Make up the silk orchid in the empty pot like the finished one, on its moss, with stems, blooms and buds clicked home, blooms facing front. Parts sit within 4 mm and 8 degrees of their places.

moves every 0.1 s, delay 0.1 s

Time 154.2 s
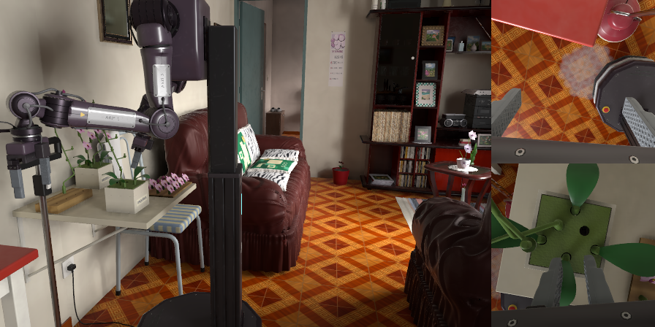C513 R387589628470595503492494599023e421509709 L363572491500600500504500600110e435534543

R491501514501495491500e534522486
R489501517501495491500e521521481
R480503522500497494500e506508492
R471507528
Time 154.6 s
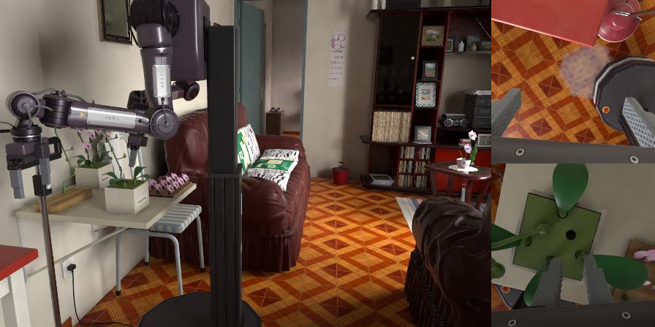C513 R381590636482598501484496599023e431515704 L363572491500600500504500600110e435534543

R465509530500502504500
R462511528499503508500
R460513527498504510500
R457514526499505513500
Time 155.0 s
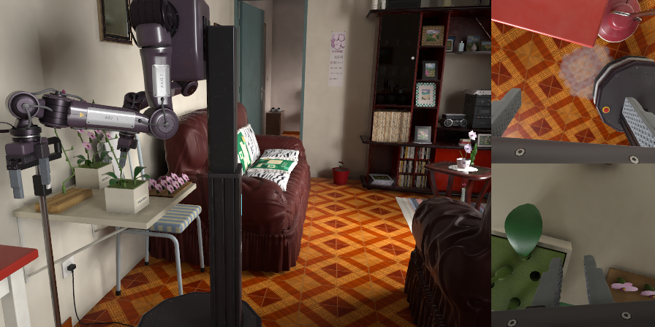C513 R364595649474596501489496599023e428508711 L363572491500600500504500600110e435534543

R455516523499506515500
R453517520499507516500
R452518517499507517500e488506493
R452519514499507518500
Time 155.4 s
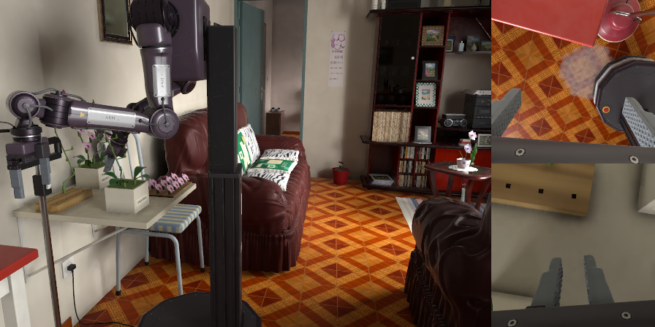C513 R343603658453588504500496600023e425508710 L363572491500600500504500600110e435534543

R453521507499507517500
R455522500499507516500
R459520491499505513500
R464519483499504510500
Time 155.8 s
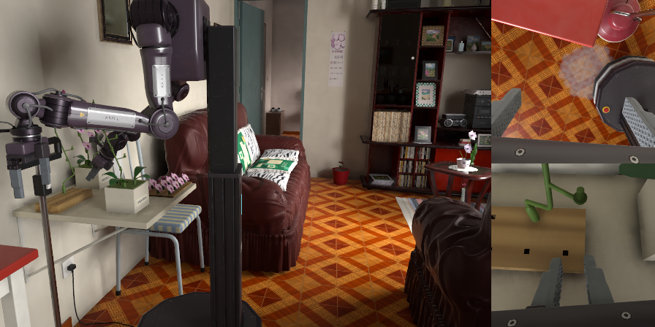C513 R323613659435576508510499600023e418518698 L363571491500600500504500600110e435534543

R471516478500503508500
R477513476500502506500
R483509479e481507469
R488505484e485503478
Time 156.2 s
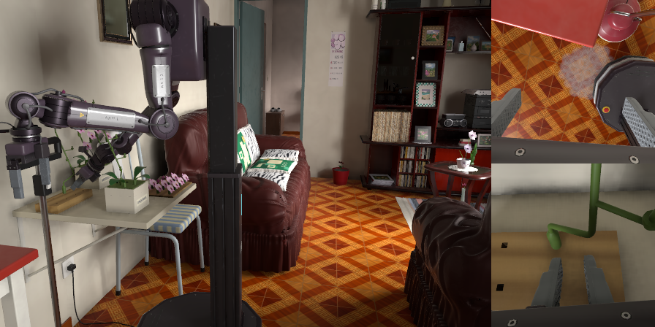C513 R312620650429570509513500599023e410524682 L363572491500600500504500600110e435534543

R494502491e491502487
hold
hold
hold
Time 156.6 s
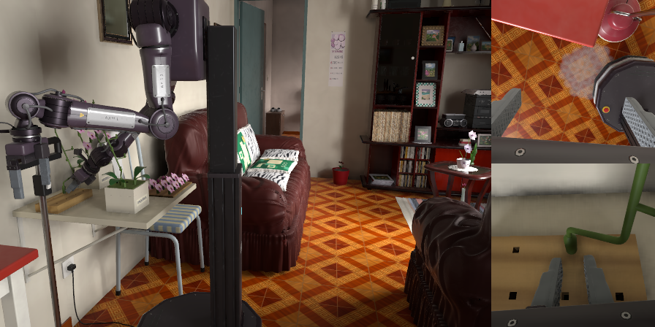C513 R310620648429570509513500599023e408524679 L363572491500600500504500600110e435534543

hold
hold
R500499500
hold
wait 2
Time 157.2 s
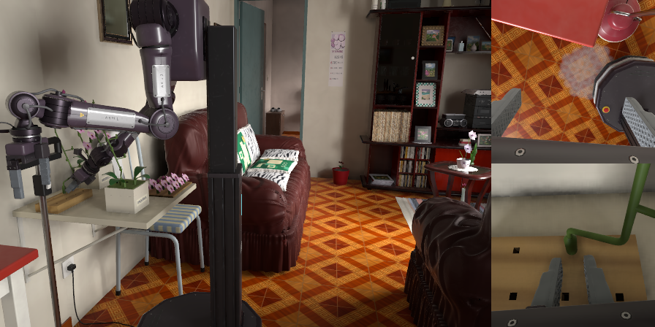C513 R310620648429570509513500599023e408524679 L363572491500600500504500600110e435534543

R493497500500501501500
R486495501
R484496501
R488498502
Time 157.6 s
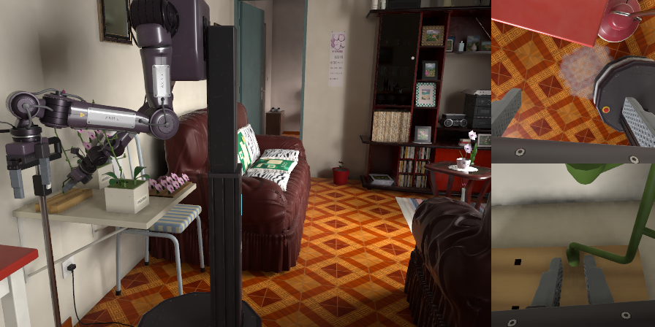C513 R305619648429569510514500599023e405524676 L363572491500600500504500600110e435534543

R494499501
hold
hold
R501498501500500501477
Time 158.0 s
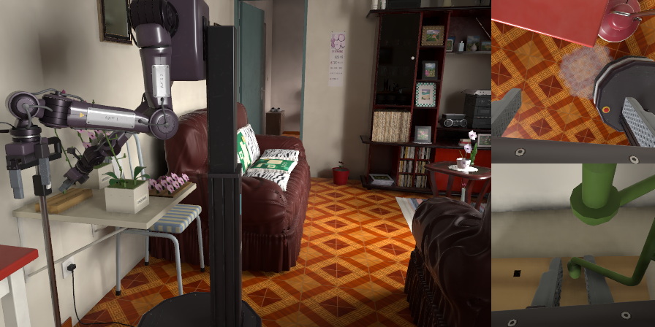C513 R303619648429569510514500599023e404523675 L363572491500600500504500600110e435534543

R501499501
hold
hold
R501499500
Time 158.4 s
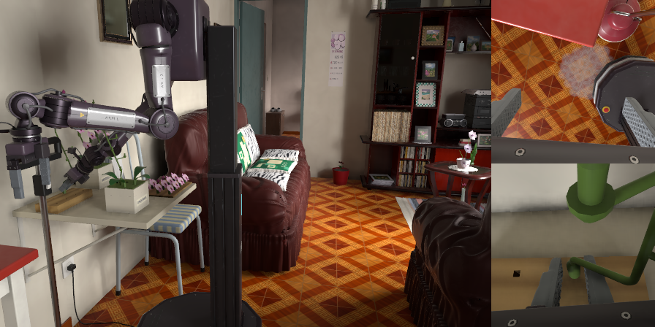C513 R303619648428569510514500599014e404523675 L363572491500600500504500600110e435534543

hold
hold
hold
R501492500
R501484500
